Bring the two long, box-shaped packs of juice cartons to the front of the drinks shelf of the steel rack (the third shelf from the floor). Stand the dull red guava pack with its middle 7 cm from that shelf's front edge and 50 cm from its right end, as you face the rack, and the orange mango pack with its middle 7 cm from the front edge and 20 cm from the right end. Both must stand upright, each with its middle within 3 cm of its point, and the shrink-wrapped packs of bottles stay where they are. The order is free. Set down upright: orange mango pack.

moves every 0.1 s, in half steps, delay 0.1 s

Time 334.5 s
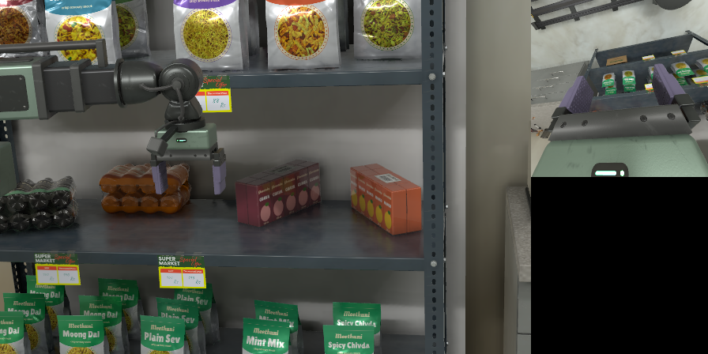C516 R462616616500600500402500521094e437567618

hold
R500504500
R500512500e500512500
R500522500e500522500
R500532500e500532500
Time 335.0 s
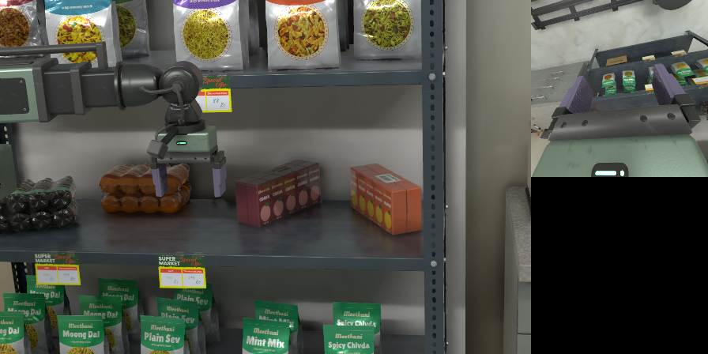C516 R462617616500600500402500521094e437568618

R500542500e500538500
R500550500e500542500
R500556500e500544500
R500556500e500542500
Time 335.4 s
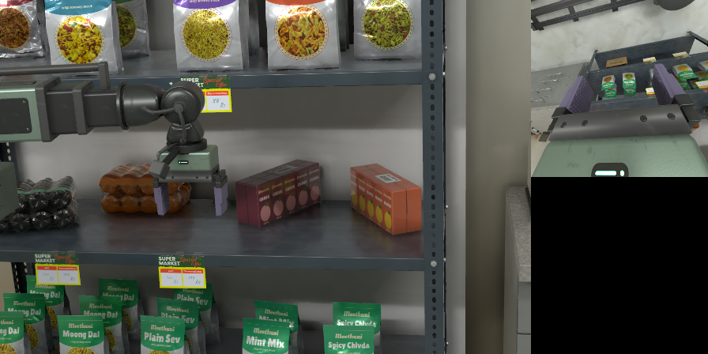C516 R462625616500600500402500521094e437577618

R500556500e500542500
R500556500e500542500
R500554500e500542500
R500558500e500542500
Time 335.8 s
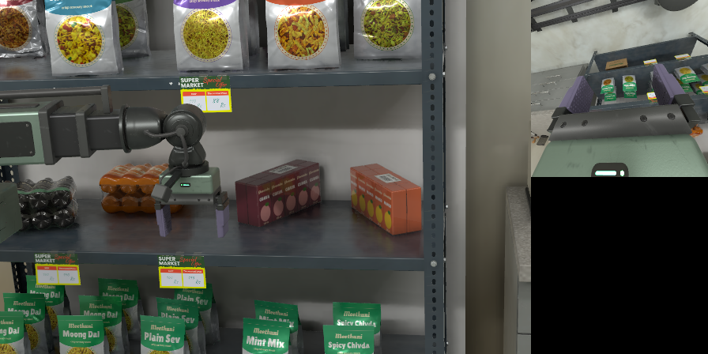C516 R462635616500600500402500521094e437587618

R500556500e500542500
R500556500e500542500
R500556500e500542500
R500554500e500542500
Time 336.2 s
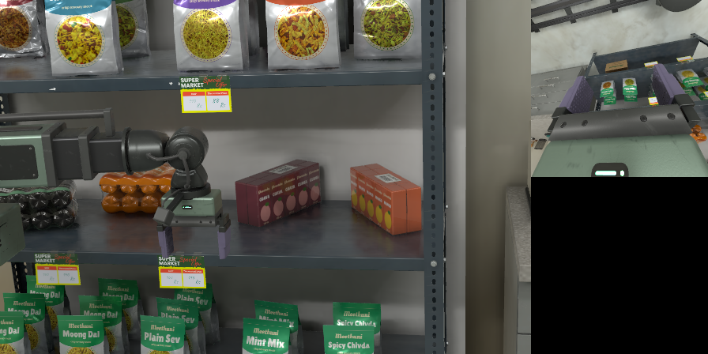C516 R462647616500600500402500521094e437597618

R500558500e500542500
R500556500e500542500
R500556500e500542500
R500554500e500542500
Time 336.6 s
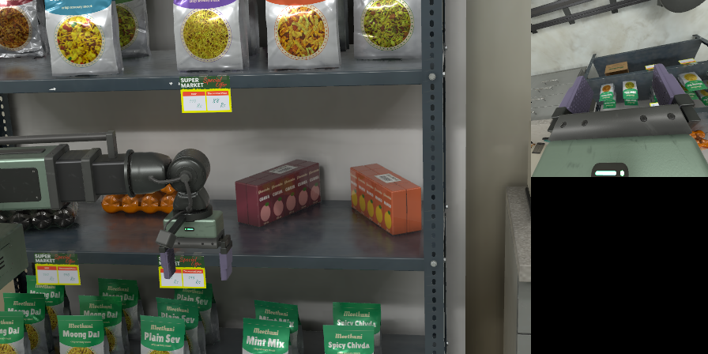C516 R462657616500600500402500521094e437607618

R500552500e500542500
R500544500e500542500
R500530500e500530500
R500512500e500512500
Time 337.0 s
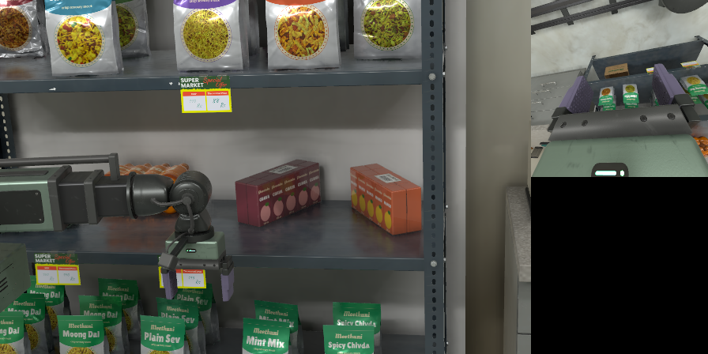C516 R462666616500600500402500521094e437616618

hold
hold
R501500516500502500500
R502500536502504500500
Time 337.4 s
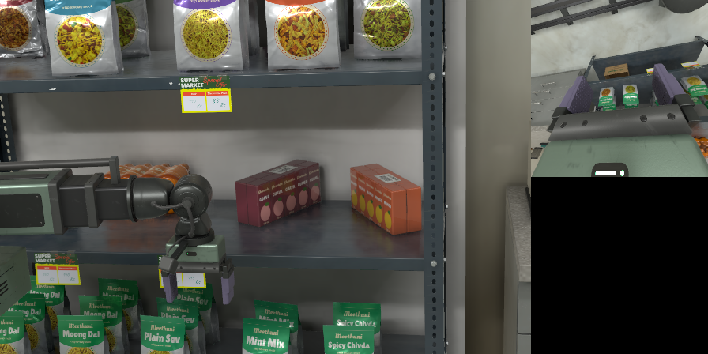C516 R462667617500600500402500521094e437618618

R503500564504506499500
R505500586504508499500
R506500601506510499500
R505500605506512499500
